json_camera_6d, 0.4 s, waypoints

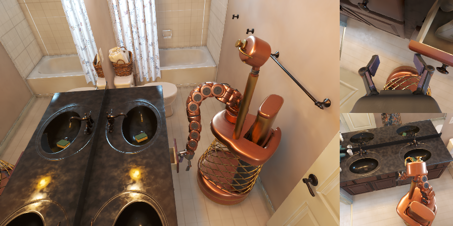R 105 400 1559, -28 88 38, -48 -47 74, 84. Camera 1445, -2 -74 -67
{"arm": {"position": [0.105, 0.400, 1.559], "rotation": [-0.832, -0.028, -0.555, -0.479, -0.471, 0.741], "gripper": 0.084}}

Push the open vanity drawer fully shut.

{"arm": {"position": [0.039, 0.410, 1.558], "rotation": [-0.763, -0.133, -0.633, -0.467, -0.563, 0.682], "gripper": 0.084}}
